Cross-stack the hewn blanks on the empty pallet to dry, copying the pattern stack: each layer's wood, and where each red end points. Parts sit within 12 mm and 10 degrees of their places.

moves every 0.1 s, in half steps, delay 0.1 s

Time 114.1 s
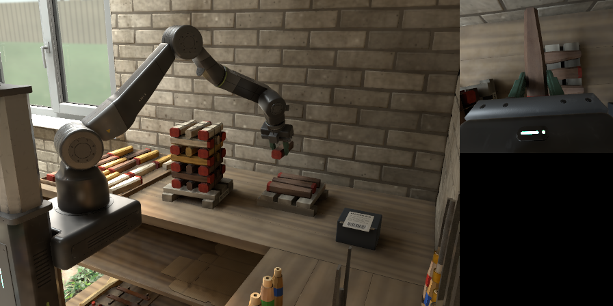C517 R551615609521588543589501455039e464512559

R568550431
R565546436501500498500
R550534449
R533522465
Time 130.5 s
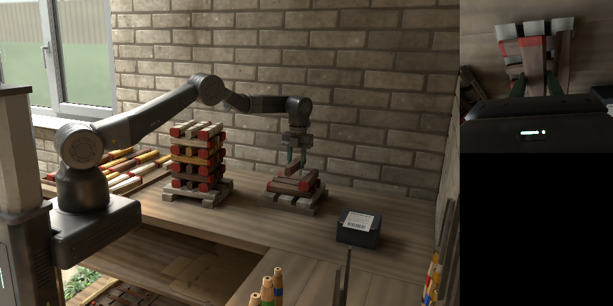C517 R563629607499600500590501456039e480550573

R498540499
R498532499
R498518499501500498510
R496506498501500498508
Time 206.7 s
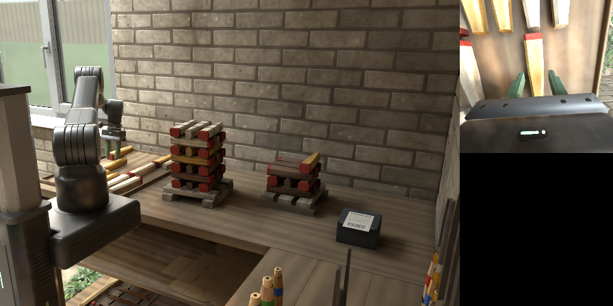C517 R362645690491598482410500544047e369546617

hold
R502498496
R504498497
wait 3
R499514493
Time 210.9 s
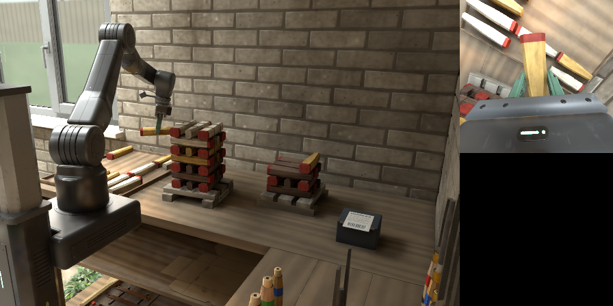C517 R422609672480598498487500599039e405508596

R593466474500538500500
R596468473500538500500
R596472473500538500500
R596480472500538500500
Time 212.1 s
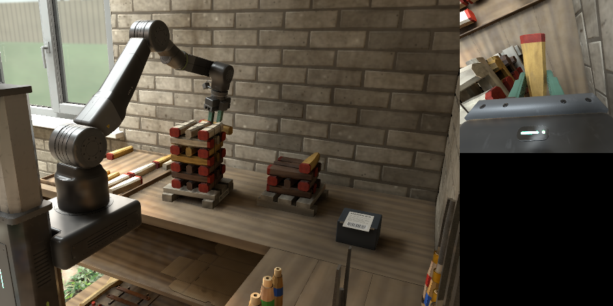C517 R485599654485598513569501573039e435507583

R588504452500538500500
R587504449500538500500
R586504447500538500500
R585506444500538500500
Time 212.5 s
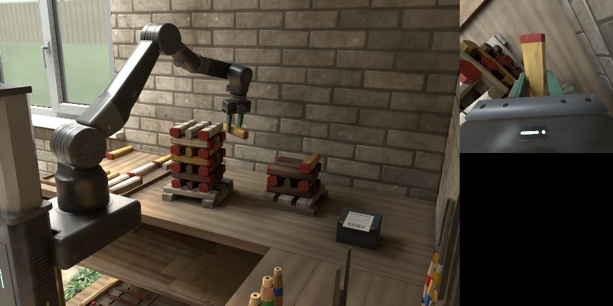C517 R506600644490598517587500550039e444509579

R585508444501538498500
R583510445501538498500
R583510445500538500500
R583510445498538499500
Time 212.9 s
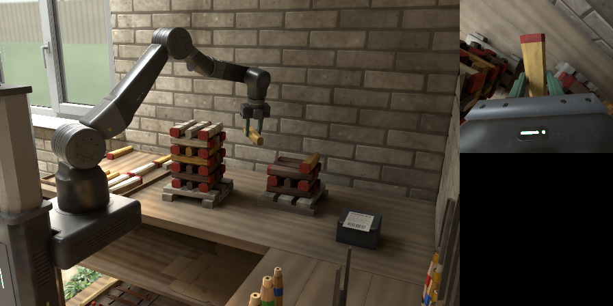C517 R527603631496598520598500519039e456514573

R583508445498538499500
R583508445501538498500
R584510443501538498500
R581510444500538500500
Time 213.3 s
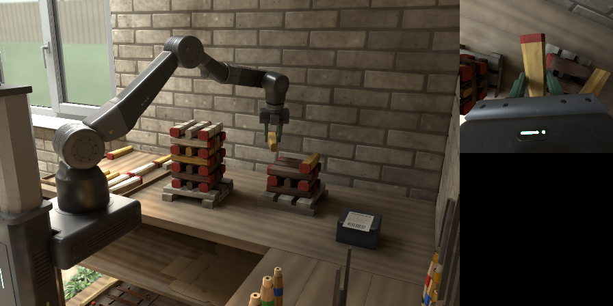C517 R544605620501598520600500493039e464519570

R577510449500538500500
R561506457501538498500
R543504468499536497500
R520500483498522499500
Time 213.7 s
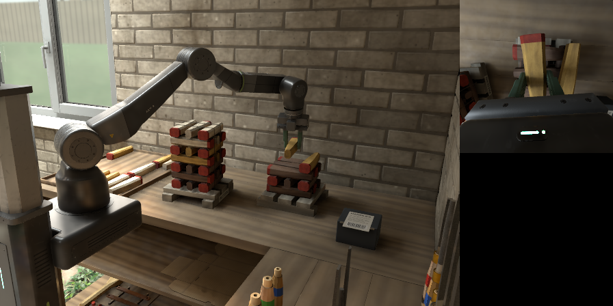C517 R561608609507598519594501465039e473527566

R504498495
hold
hold
hold
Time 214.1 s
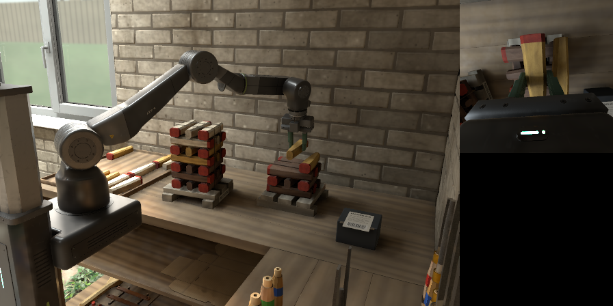C517 R564608607509598517590500456039e474529566

hold
R496496500
R493496501
hold
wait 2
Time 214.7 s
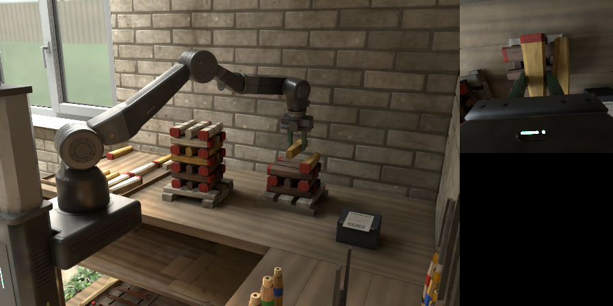C517 R564608608509598518590500456039e474528566

R496516498
R495534497
R496544498
R498540499
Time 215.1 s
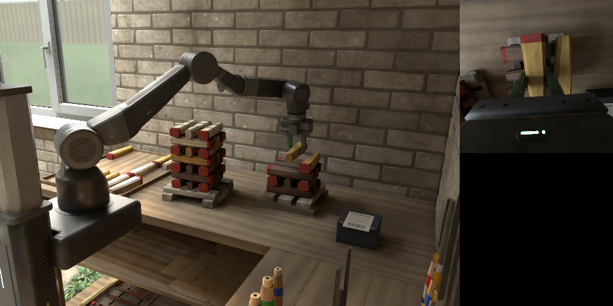C517 R563613607508598517590500456039e474530566

R496532498
R496518498501500498510
R498506499501500498508
hold
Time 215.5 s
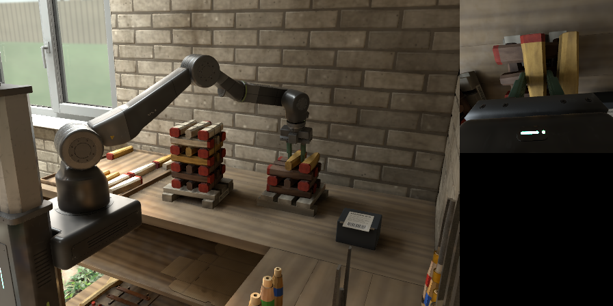C517 R564619607509598517590500456039e475532567

hold
hold
hold
hold
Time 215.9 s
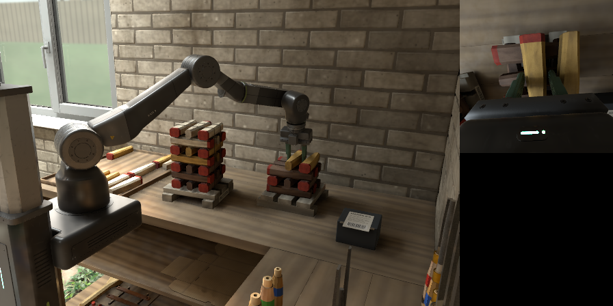C517 R564620607509598518590500456047e475532567

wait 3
R496478498
R496456500
R490434506
R480428514499500502500
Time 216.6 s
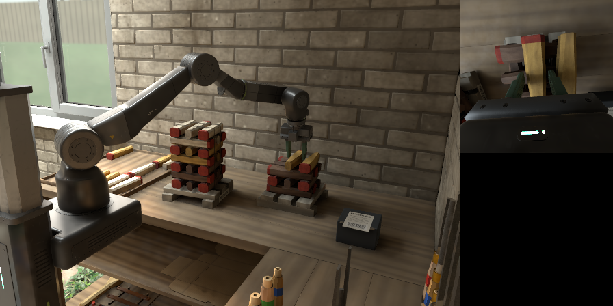C517 R564616607509598518590500456047e474530566

R459440533
R437462551497500501500
R423480562496500503500
R419490569496502503500
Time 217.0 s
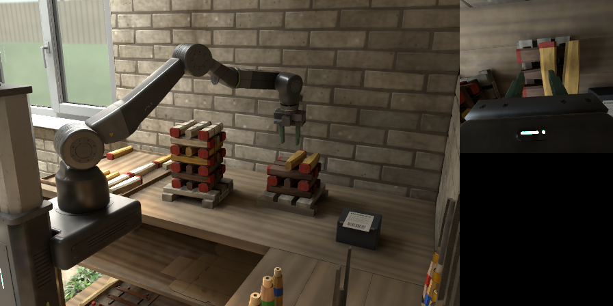C517 R555604614508598517590500456047e468523568

R418500571
R416504572497500501500
R415506569
R416508570497500501500
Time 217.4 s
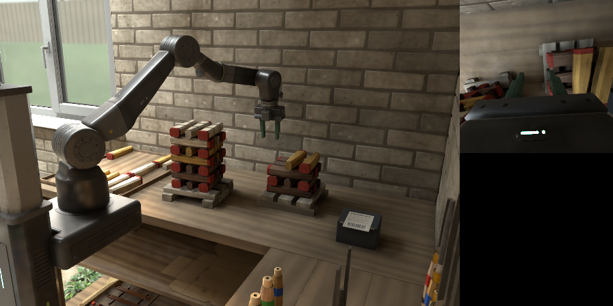C517 R538603630507599514589500455047e457517576

R416508570496500503500
R416508570496500503500
R415510569
R415512569497500501500
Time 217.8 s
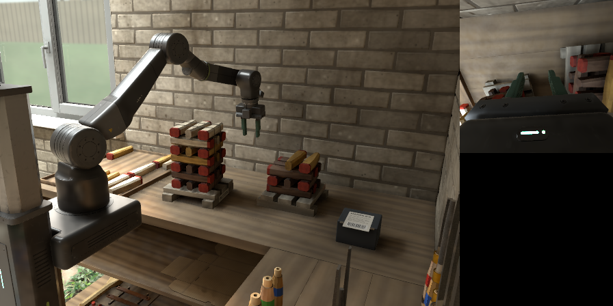C517 R520606646506599512589500455047e448516583

R417512569497500501500
R417514569497500501500
R416516566498500504500
R415520565498500504500
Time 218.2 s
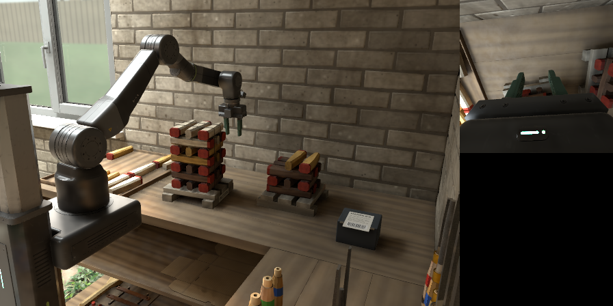C517 R499609663505599509589499455047e437519594

R413524560497500501500
R413530555497500501500
R412534552
R411536550499500502500
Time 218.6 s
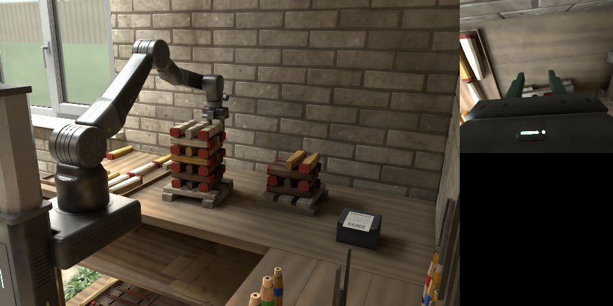C517 R482614675504600507589500455047e430522600

R410538547496500503500
R413540546
R413542546497500501500
R412542544
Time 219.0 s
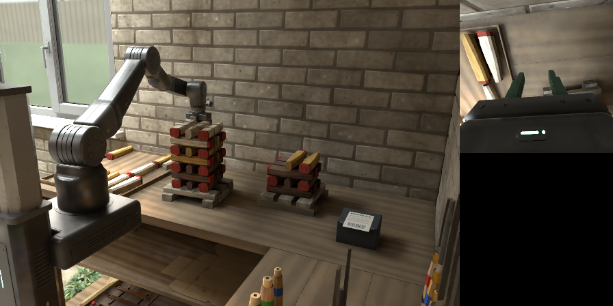C517 R463623686503600505589500455047e421528608

R411542545498500504500
R414542544498500504500
R414542544497500501500
R412542544497500501500
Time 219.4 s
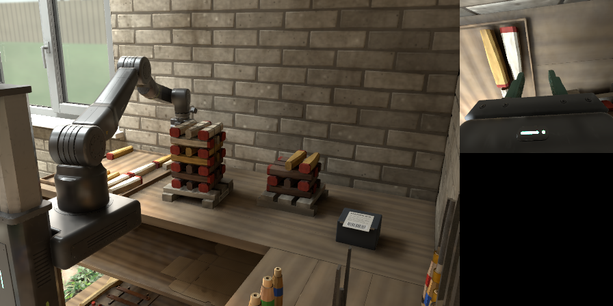C517 R443633696502600503589500454047e411538615

R414540543
R422538540499502502500
R438530530498502504500
R456520521
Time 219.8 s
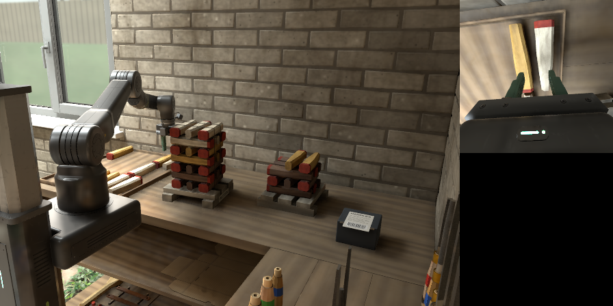C517 R425642706501600501589499454047e401552621

R478508509
hold
hold
hold
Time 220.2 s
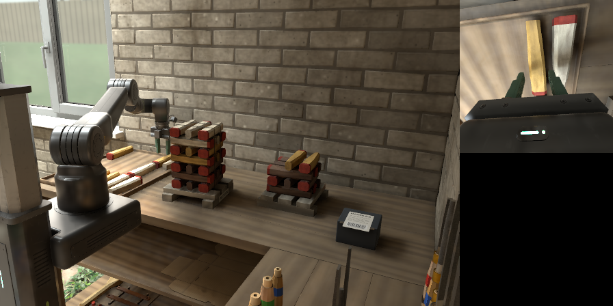C517 R419645709500600500589500454047e398558623

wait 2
R504498497
hold
R504498497
hold
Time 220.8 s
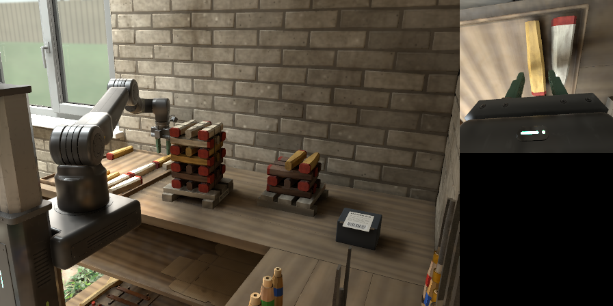C517 R419645709500600500589500454047e398558623

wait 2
R500516496
R500534496
R502544496
R501542498
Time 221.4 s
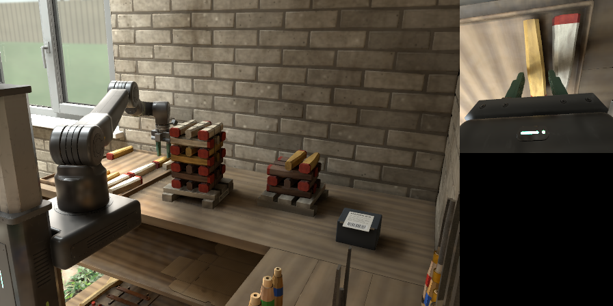C517 R419650709500600500589500454047e398560623

R501532498
R499518497
hold
hold
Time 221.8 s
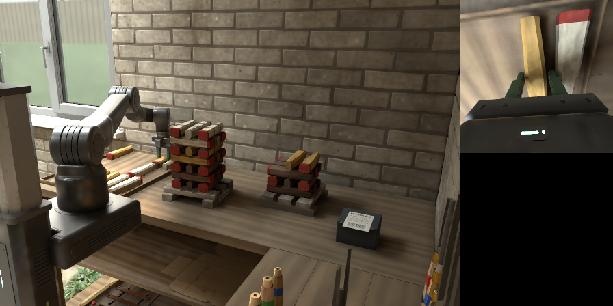C517 R419657709500600500589500454047e398565624

R502498496500500500479
hold
hold
R501496498
hold
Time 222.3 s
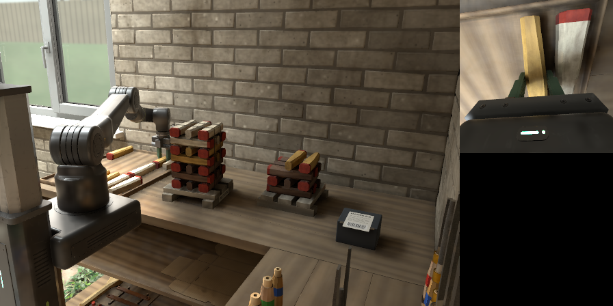C517 R419657709500600500589500454039e398565624

hold
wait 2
R499476497
R502452496
R505428494
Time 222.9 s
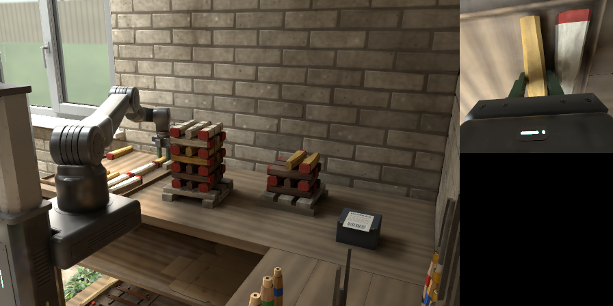C517 R419656709500600500589500454039e398564624

R514416489
R537414476
R559428462
R577442453500498500500
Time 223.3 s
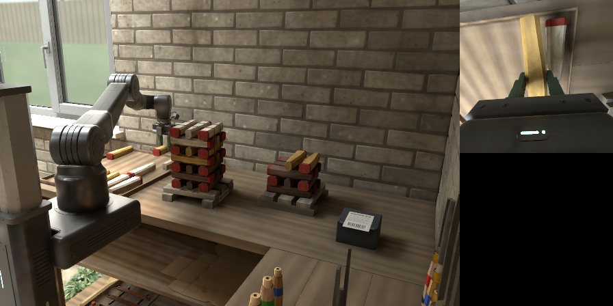C517 R425637706500600500589500454039e402547620

R583454449
R586460447
R589464446
R589466446
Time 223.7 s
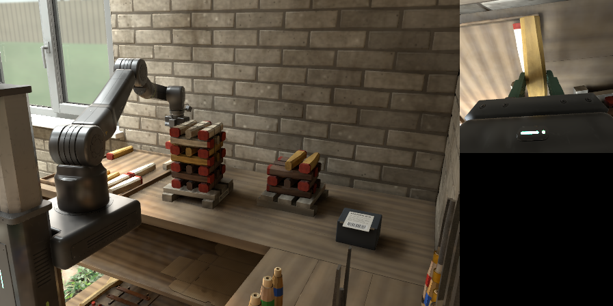C517 R441629697500600500589500454039e410537615

R589470446
R589470446
R590470444
R590470444
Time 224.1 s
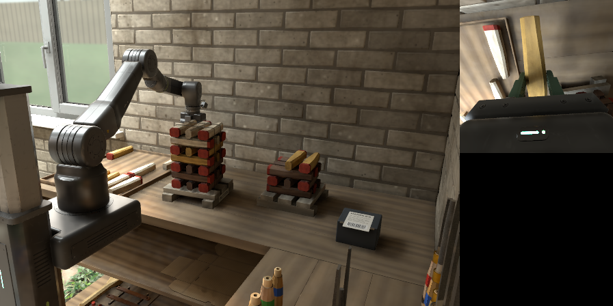C517 R460622685500600500589500455039e420529608

R590474444
R589474446
R587476445
R586478442
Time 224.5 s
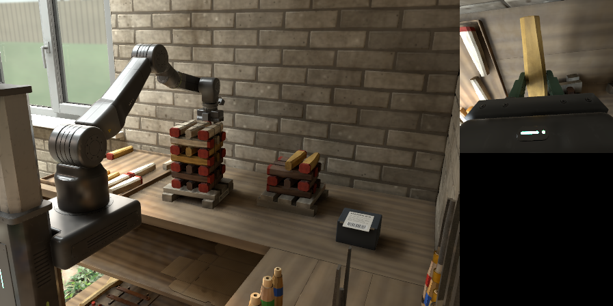C517 R483616672500600500589500454039e433525600

R587480440
R586482438
R585486435
R583488431
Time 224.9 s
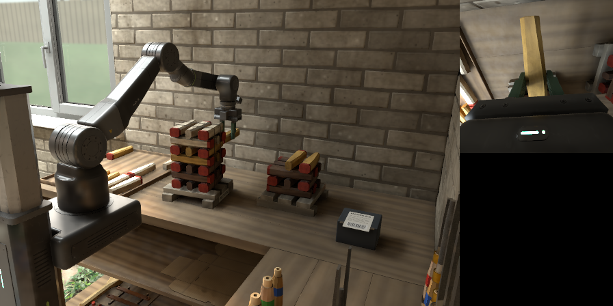C517 R500613661500600500589500454039e441524595

R579490430498498499500
R575490425
R572492422
R568492420
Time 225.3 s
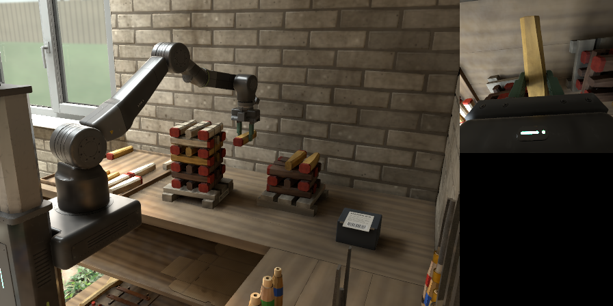C517 R518611645500600500589500455039e450523588

R567494419
R566492416
R564492415
R563492417
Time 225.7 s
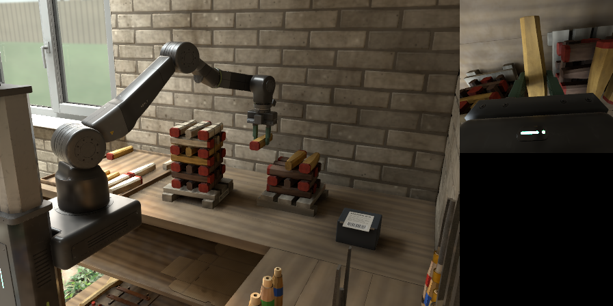C517 R535610625500600500589500455039e461523578

R558494424
R544494437
R530494457
R515494478
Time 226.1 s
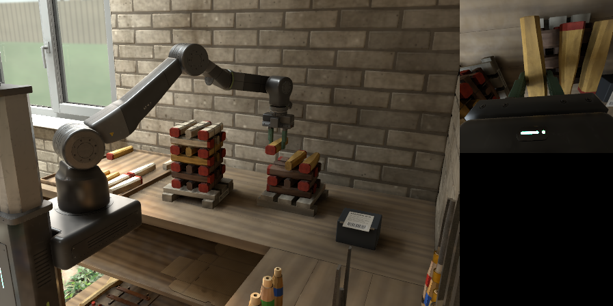C517 R546609611500600500589500455039e466524572

hold
hold
hold
hold
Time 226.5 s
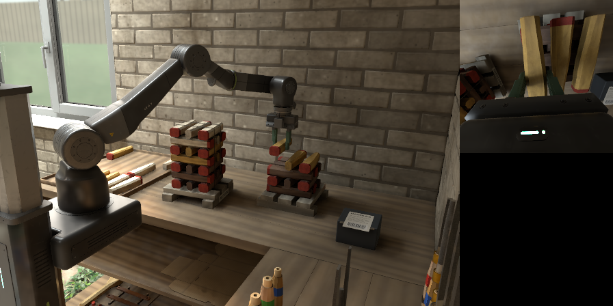C517 R549609609500600500589500455039e467524571

hold
R494498499
hold
R496496500
hold
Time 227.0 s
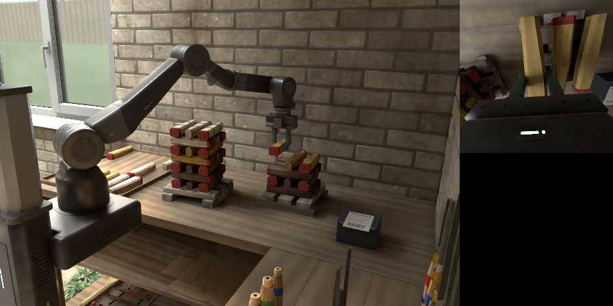C517 R548609609500600500589500455039e467524571

hold
R498514499
R498534499
R496546498
R496544498
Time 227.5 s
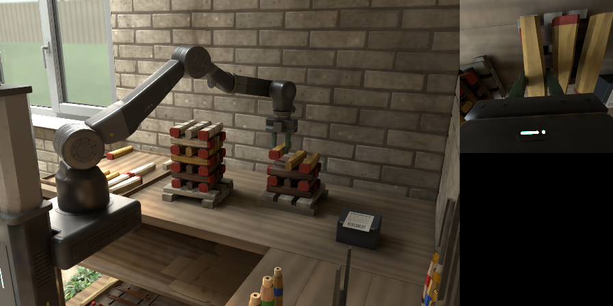C517 R548614609500600500589500455039e468526571

R496530498
R498516499501500498510
R496506498500500500508
hold
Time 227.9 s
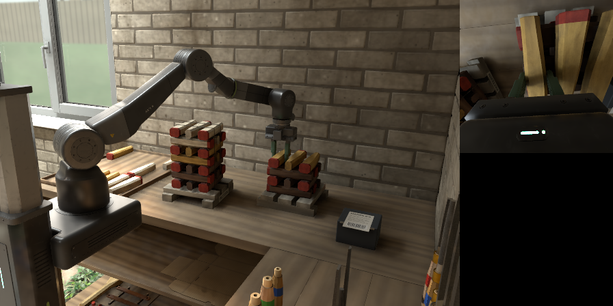C517 R548620609500600500589500455040e469528572

R497498501
hold
hold
hold
hold
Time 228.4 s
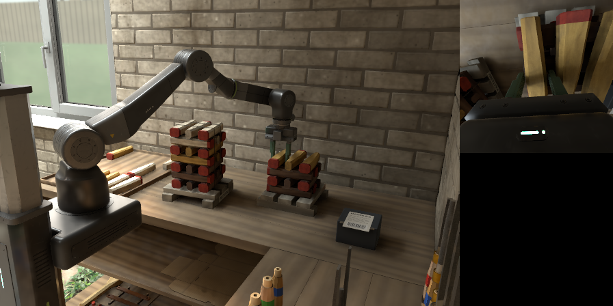C517 R548620609500600500589500455047e469529573

hold
R498478499
R496454500500498500500
R489434504500492500500
R480428513497484501500
R461438530495476502500
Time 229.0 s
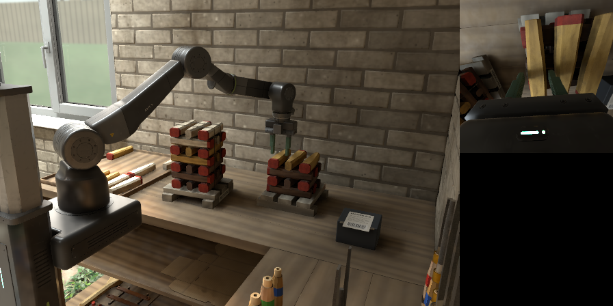C517 R547612609500600500591500458047e467525572

R439456546495468502500
R425474557493464501500
R422484560493464501500
R421494561493464501500
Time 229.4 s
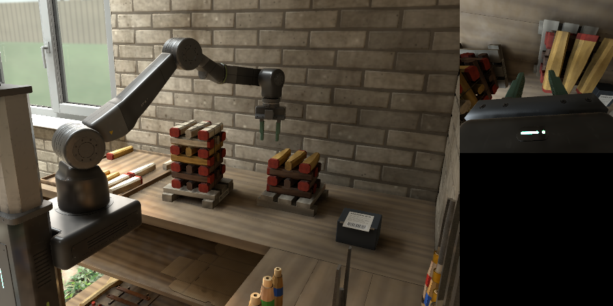C517 R536602618499600495598500479047e459519576

R423496562493464501500
R421500561493464501500
R421502561491464500500
R419502560492464498500
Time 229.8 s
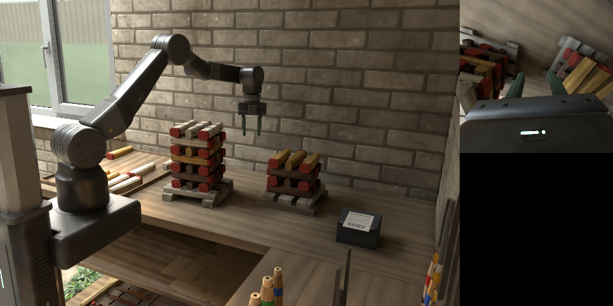C517 R519602632501599489600500507047e449516583

R419504560494464499500
R421504557494464499500
R421506557493464496500
R419508556493464496500
